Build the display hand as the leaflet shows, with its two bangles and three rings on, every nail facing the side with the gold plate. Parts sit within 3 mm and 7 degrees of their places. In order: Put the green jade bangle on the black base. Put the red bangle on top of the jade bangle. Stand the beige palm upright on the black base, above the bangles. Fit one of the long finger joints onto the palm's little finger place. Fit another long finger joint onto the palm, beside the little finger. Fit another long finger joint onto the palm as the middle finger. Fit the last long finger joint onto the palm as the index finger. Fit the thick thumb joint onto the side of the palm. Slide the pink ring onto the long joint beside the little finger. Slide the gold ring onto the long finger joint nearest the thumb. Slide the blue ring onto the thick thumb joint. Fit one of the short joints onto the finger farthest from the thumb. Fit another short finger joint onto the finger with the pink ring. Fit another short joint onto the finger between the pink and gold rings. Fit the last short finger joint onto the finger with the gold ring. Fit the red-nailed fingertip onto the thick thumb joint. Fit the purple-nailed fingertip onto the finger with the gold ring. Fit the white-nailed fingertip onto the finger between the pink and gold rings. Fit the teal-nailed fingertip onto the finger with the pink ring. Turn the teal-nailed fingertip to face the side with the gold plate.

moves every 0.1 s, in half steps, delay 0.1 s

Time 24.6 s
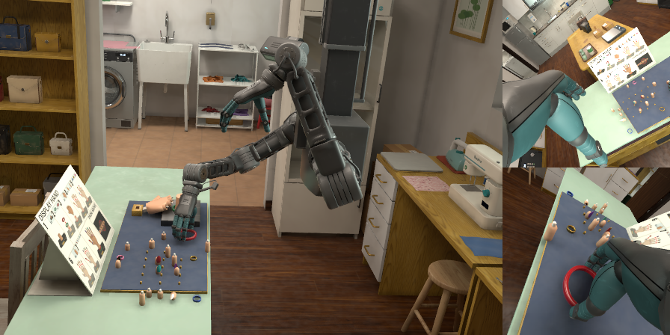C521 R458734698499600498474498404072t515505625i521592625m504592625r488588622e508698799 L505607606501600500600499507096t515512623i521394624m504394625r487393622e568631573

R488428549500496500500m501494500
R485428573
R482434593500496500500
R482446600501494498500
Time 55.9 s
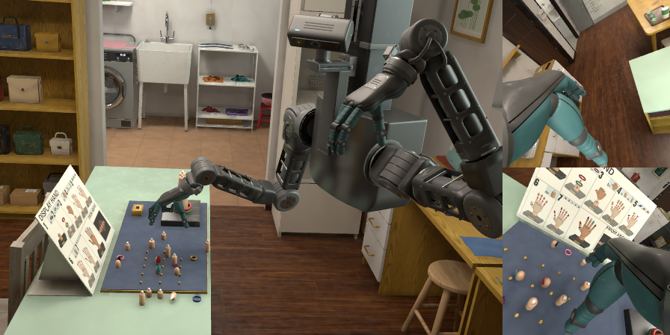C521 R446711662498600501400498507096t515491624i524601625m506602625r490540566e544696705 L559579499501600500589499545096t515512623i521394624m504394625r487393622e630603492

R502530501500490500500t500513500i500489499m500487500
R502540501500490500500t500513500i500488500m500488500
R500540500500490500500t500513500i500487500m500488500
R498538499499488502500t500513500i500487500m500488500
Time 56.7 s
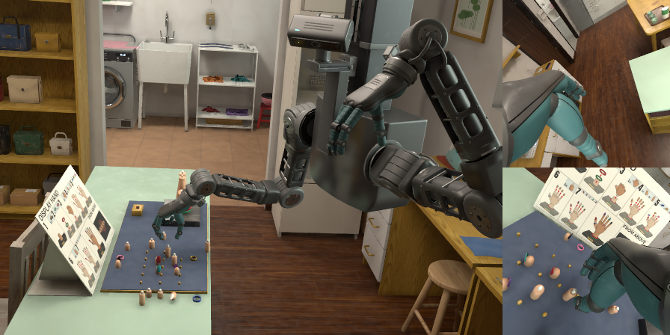C521 R447725663499600500400499493035t515522624i524572625m506573625r490540566e549695710 L559579499501600500589499545096t515512623i521394624m504394625r487393622e630603492

Rt500502500m500498500
Rt500511498i499495499m500495499r500501498
Rt500503500i500499500m500498500r500501500
R500502500t500498500i500501500m500501500r500500501
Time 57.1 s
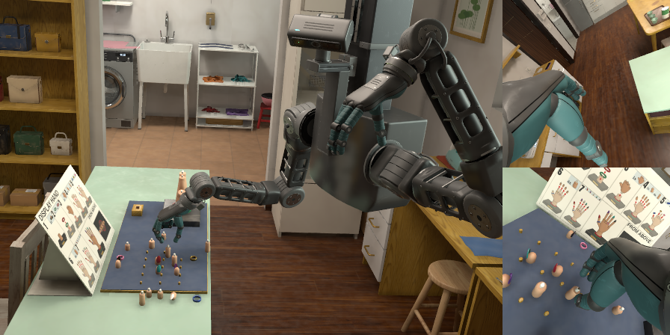C521 R446726663498600500400498492024t515528624i523567625m506568625r490541565e549694710 L559579499501600500589499545096t515512623i521394624m504394625r487393622e630603492

R501514498502500501500m500502501
R501528498
R501536498
R500538500
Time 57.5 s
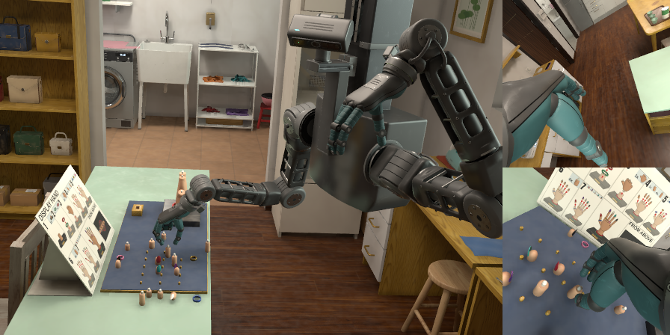C521 R447730662498600500400498492030t515524624i524569625m506569626r490540566e550695709 L559579499501600500589499545096t515512623i521394624m504394625r487393622e630603492

R499530502
R499520502
R500510500
hold
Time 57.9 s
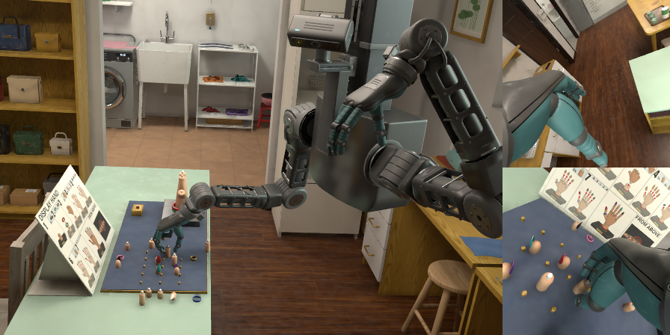C521 R447736663498600500400498492031t515524624i524569625m506569626r490540566e551695709 L559579499501600500589499545096t515512623i521394624m504394625r487393622e630603492

hold
hold
Rt500510501i500490501m500494500
hold
Rt500505500i500494500m500494500
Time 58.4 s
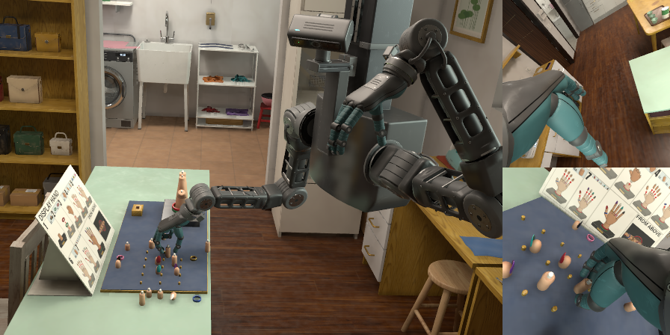C521 R447736662498600500400498492022t515529625i524564626m506566626r490540566e551695709 L559579499501600500589499545096t515512623i521394624m504394625r487393622e630603492

Rt500502499i500497499
Rt500506498i500496499m500497499r500500499
Rt501510497i499494498m500496498r500500497
Rt501508498
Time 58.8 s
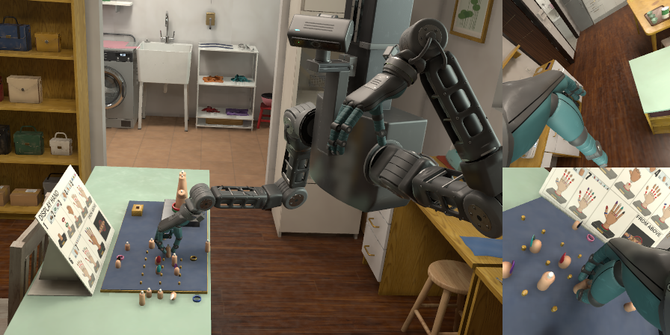C521 R447736662498600500400498492012t515534624i524559625m506562625r490540566e551695709 L559579499501600500589499545096t515512623i521394624m504394625r487393622e630603492

Rr500500497
R500492500r500500497
R500480500t501508498r500500497
R499460509r500500497
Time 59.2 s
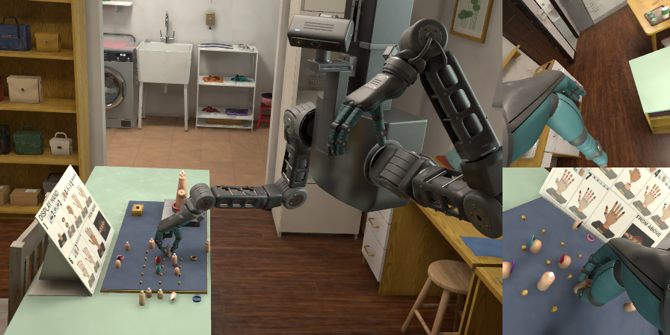C521 R447735662498600500400498492011t515534624i524559625m506561625r490540562e551695709 L559579499501600500589499545096t515512623i521394624m504394625r487393622e630603492

R499438523498498499500r500501497
R501424548497498498500i499495499r500501497
R502418572496500500500
R501418588496500500500t501508498r500501498
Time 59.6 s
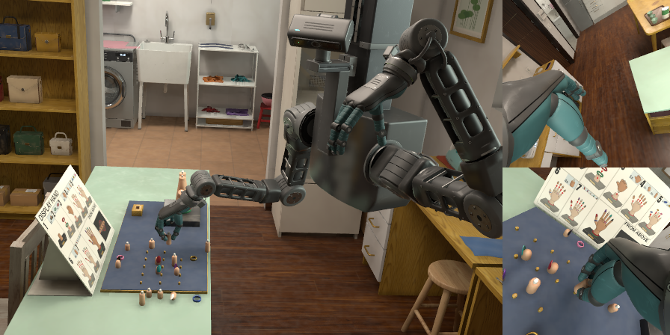C521 R447721669498600499400498491011t515534624i524559625m506561625r490541558e551692716 L559579499501600500589500545096t515512623i521394624m504394625r487393622e630603492

R501420595494500498500
R501424600494500498500r500501499
R501430603494500498500r500501499
R499434606494500498500t501507498
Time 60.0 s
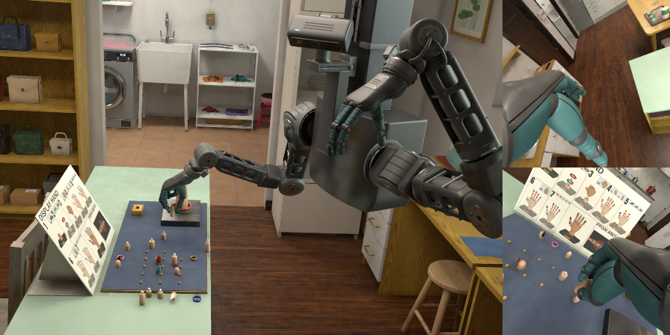C521 R447704690498600494400498491011t515534624i524559626m506561625r490543556e552686726 L559579499501600500589500545096t515512623i521394624m504394625r487393622e630603492

R500438609493500500500t501506498m500498499
R500440612493500500500i499496498r500500501
R500444612494500498500
R499448613494500498500t501507498
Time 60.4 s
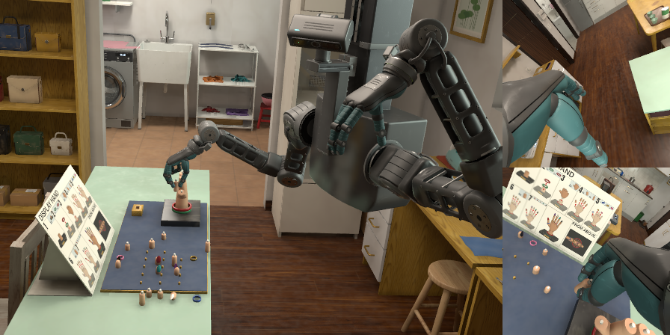C521 R447690714499599488400497491011t515534624i523559625m506561625r490543556e552681732 L559579499501600500589500545096t515512623i521394624m504394625r487393622e630603492

R500454616494500498500t501509497i499494498m500497499
R503462618494502498500t501510497
R501472621496502500500
R502496613496500500500r500500499
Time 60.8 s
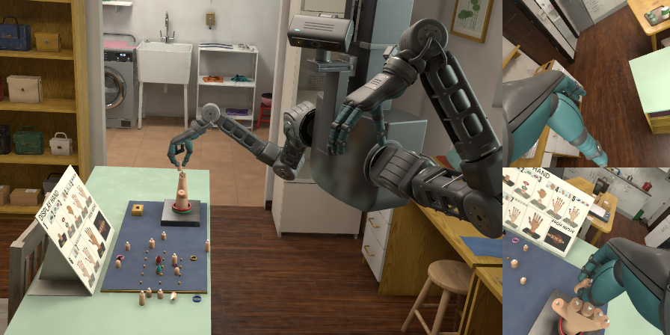C521 R447681739499599483400498492010t515535624i524559625m507561625r490543556e548676738 L559579499501600500589500545096t515512623i521394624m504394625r487393622e630603492

R501528595496500500500
R502548565497500501500
R502550527497500501500
R501536503
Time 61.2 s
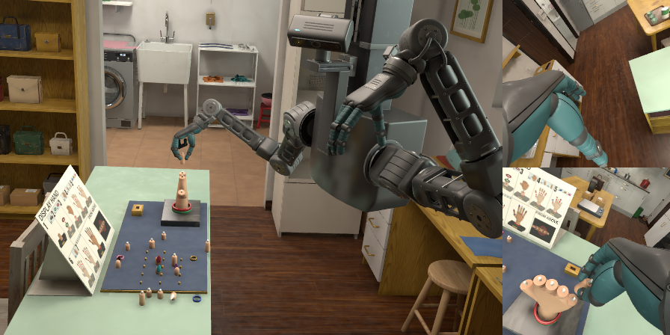C521 R447687757499598480400497492010t515535624i524559625m507561625r490543556e547675738 L559579499501600500589499545096t515512623i521394624m504394625r487393622e630603492

R499516497
hold
hold
R503504499505500503500
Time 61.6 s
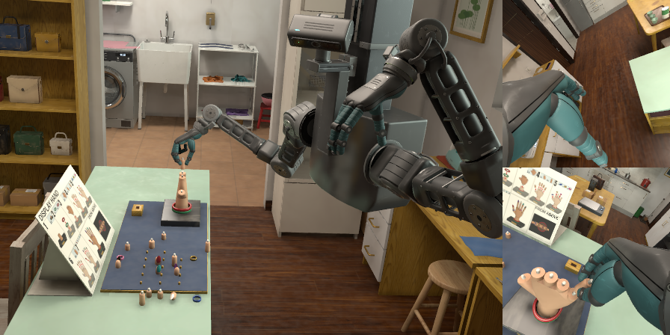C521 R447690756499598480400497492010t515535624i524559625m507561625r490543556e548676738 L559579499501600500589499545096t515512623i521394624m504394625r487393622e630603492

R504508498508502505500
R504508498
R501506498
R498506499
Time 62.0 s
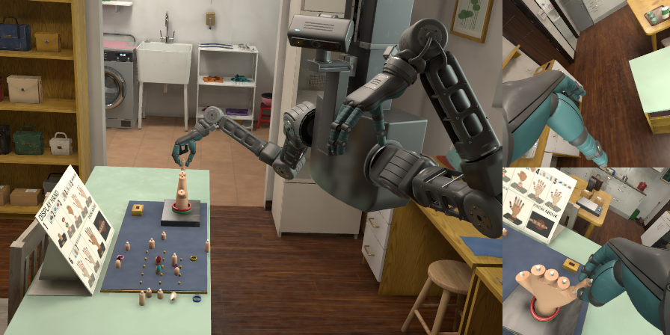C521 R447692756497599483400495492010t515535624i524559625m507561625r490543556e550677736 L559579499501600500589499545096t515512623i521394624m504394625r487393622e630603492

R501510498
R501512498499500502500
R499512497
R498510499
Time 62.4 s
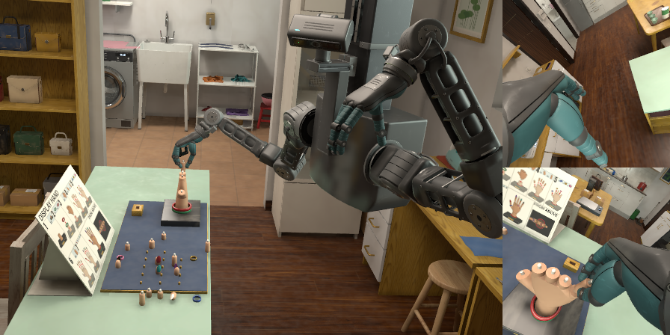C521 R447694756496598483400495493010t515535624i524559625m507561625r490543556e550678735 L559579499501600500589499545096t515512623i521394624m504394625r487393622e630603492

R500508500
hold
hold
hold
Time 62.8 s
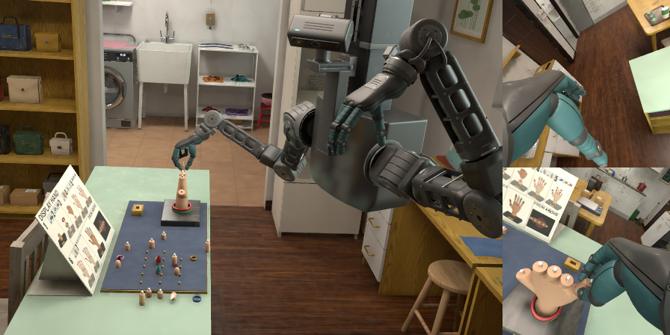C521 R447695756496598483400495492010t515535624i524559625m507561625r490543556e551679735 L559579499501600500589500545096t515512623i521394624m504394625r487393622e630603492

hold
hold
R503502499
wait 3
Rt501505499i500497499m500498499
Rt500499500i500499500m500499500
Rt500498500i500502500m500502500
Rt500496500i500504500m500505500
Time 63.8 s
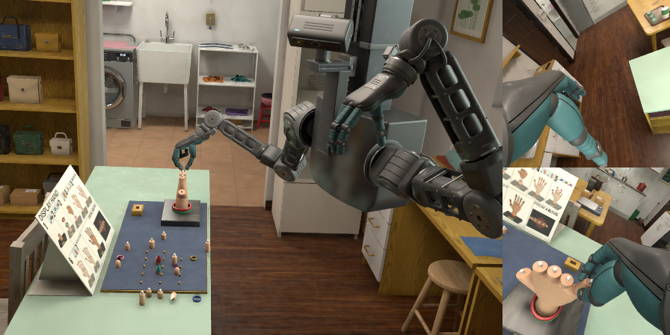C521 R448695756496598483400495492013t515533624i524560625m507562625r490543556e551679735 L559579499501600500589500545096t515512623i521394624m504394625r487393622e630603492

Rt500492500i500510500m500509500r500499502
Rt500492500i500510500m500507500r500498506
Ri500506500m500503500r500497507
Rr500498506
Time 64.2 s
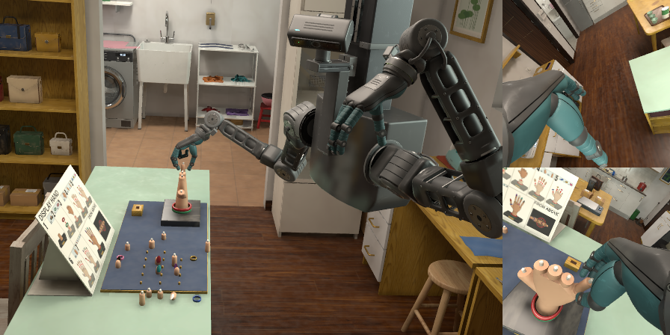C521 R448695756496598483400495492030t515525624i524570625m507570625r490541561e551679735 L559579499501600500589499545096t515512623i521394624m504394625r487393622e630603492

R499494502r500500504
R498480503r500500503
R499468490
R501460465503500499500r500500501
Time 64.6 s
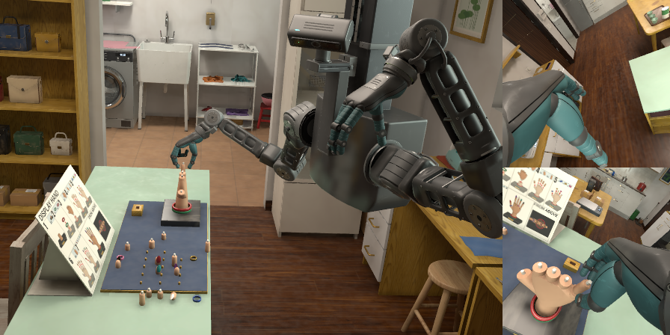C521 R447692755496598483400495492031t515524624i524570625m507570625r490540566e550678736 L559579499501600500589500545096t515512623i521394624m504394625r487393622e630603492

R502468433
R502486400503500499500
R502504378506500499500e519516481
R500516372506500499500
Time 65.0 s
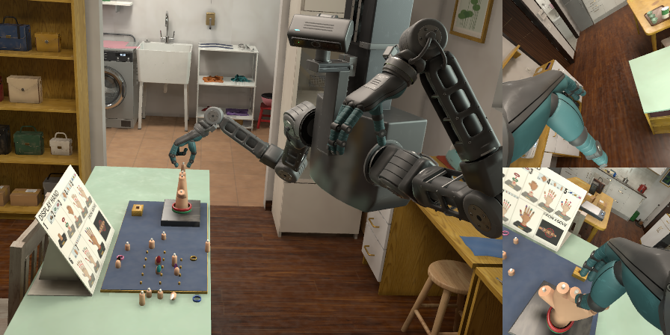C521 R448688736497599486400495492031t515524624i524570625m507570625r490540566e553680733 L559579499501600500589499545096t515512623i521394624m504394625r487393622e630603492

R498524376504500500500
R498528376504500500500
R501532375506498499500
R503534379506498499500
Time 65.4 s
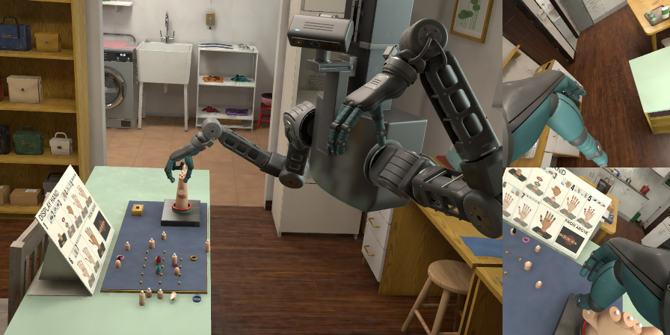C521 R448694709497600491400496492031t515524624i524570625m507570625r490540566e554684728 L559579499501600500589499545096t515512623i521394624m504394625r487393622e630603492

R505538380504500500500
R509542380504500500500
R511544382506500499500
R512548384506500499500
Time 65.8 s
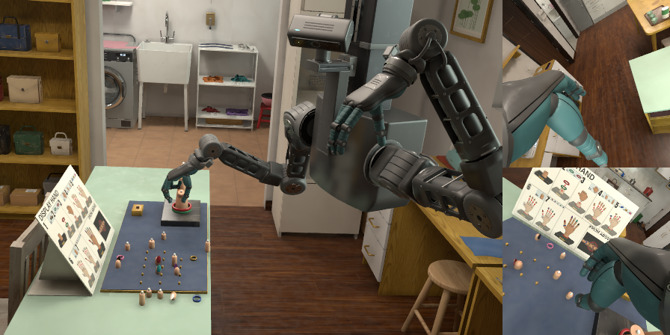C521 R450704680498600496400498492031t515524624i524570625m507570625r490540566e553689722 L559579499501600500589499545096t515512623i521394624m504394625r487393622e630603492

R513552385504500500500
R514556388504500500500
R512562394503500499500
R509568407503500499500
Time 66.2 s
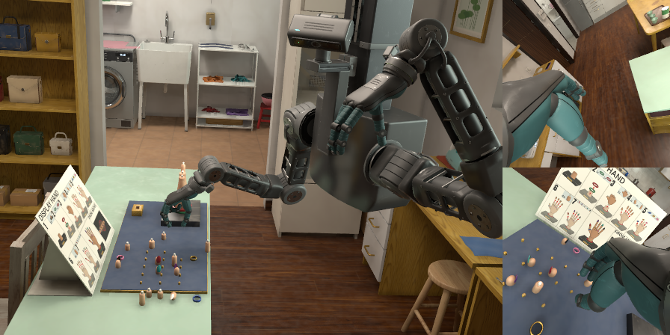C521 R453715659498600499400498492031t515524624i524570625m507570625r490540566e550694711 L559579499501600500589499545096t515512623i521394624m504394625r487393622e630603492

R506566430503500499500
R504554460
R501534484
R499514497
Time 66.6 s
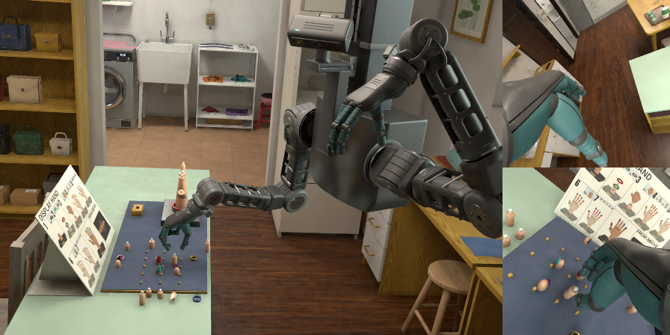C521 R454727649498600500400498492031t515524624i524570625m507570625r490540566e551696704 L559579499501600500589499545096t515512623i521394624m504394625r487393622e630603492

hold
hold
hold
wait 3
R500512500
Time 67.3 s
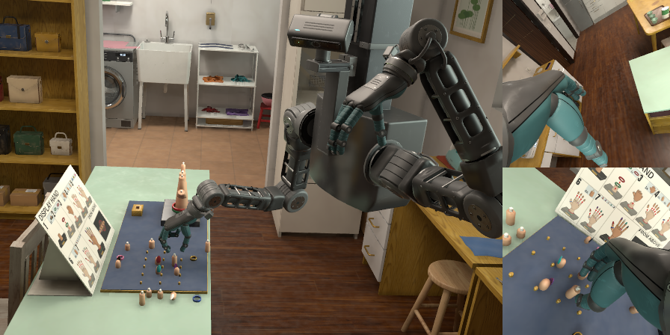C521 R454727649498600500400498492031t515524624i524570625m507570625r490540566e551696704 L559579499501600500589499545096t515512623i521394624m504394625r487393622e630603492

R498526499501498498500
R499536497
R498536499
R500528500
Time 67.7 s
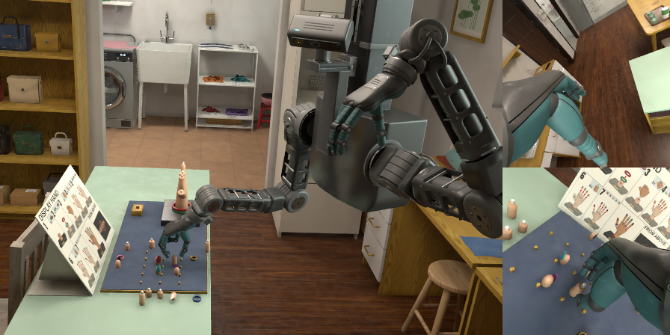C521 R454734649499600501400499491031t515524624i524570625m507570625r490540566e552697704 L559579499501600500589500545096t515512623i521394624m504394625r487393622e630603492

R502518501
R500508500
R500504500
hold
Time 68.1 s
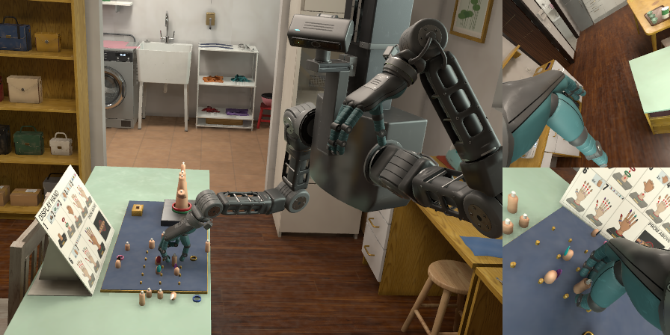C521 R454736649499600501400499491031t515524624i524570625m507570625r490540566e552697704 L559579499501600500589500545096t515512623i521394624m504394625r487393622e630603492

hold
Rt500510500i500489500m500489500
Rt501503500i500499500m500499500
Rt500502500i500497500m500497500
Rt500502500i500495500m500495500
